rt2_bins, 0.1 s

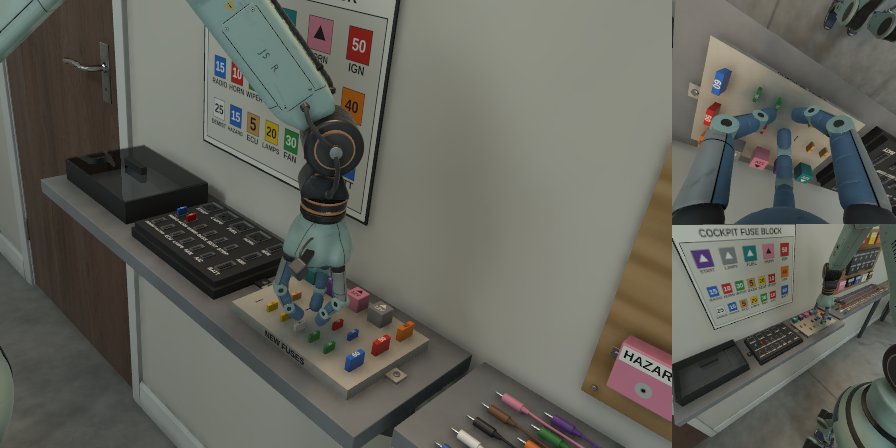R 331 -360 65, 0 1 -100, 27 96 1, 22, tips 0 -19 147, 16 10 147, -16 10 147. Base. Camera -297 -698 552, 80 40 -44, 49 -86 11

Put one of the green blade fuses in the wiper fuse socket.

0 128 127 125 128 128 128 216 128 128 128 128 128 128 128 128 128 128 128 128
